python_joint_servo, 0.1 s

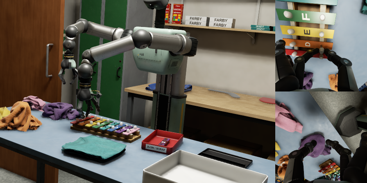R joints 119 68 -121 116 -82 8 -19, 448 -382 985, 0 0 -100, -90 43 0, 24, tips 0 -22 145, 23 102 129, 0 20 147, -23 102 129. L joints 99 -4 -128 57 -61 31 -10, 623 13 890, -5 -1 -100, 97 25 -5, 11, tips 0 17 145, 23 -95 135, 0 -12 147, -23 -95 136. Torso joints 756. Base. Camera 1764 1395 1380, -73 -66 -19, -68 73 8
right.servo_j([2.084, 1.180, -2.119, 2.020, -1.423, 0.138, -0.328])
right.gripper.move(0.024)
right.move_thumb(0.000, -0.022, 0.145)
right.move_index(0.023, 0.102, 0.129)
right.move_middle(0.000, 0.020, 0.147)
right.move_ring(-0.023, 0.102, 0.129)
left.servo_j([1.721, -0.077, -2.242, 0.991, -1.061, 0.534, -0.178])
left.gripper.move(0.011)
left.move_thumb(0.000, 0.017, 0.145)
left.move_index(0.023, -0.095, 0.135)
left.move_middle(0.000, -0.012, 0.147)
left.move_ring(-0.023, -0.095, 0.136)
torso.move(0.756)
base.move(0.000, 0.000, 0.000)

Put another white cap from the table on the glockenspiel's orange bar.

right.servo_j([2.083, 1.179, -2.120, 2.017, -1.422, 0.138, -0.330])
right.move_middle(0.000, 0.021, 0.147)
left.servo_j([1.709, -0.081, -2.246, 0.982, -1.054, 0.529, -0.178])
left.gripper.move(0.000)
left.move_thumb(0.000, 0.014, 0.144)
left.move_middle(0.000, -0.009, 0.146)
left.move_ring(-0.023, -0.098, 0.133)
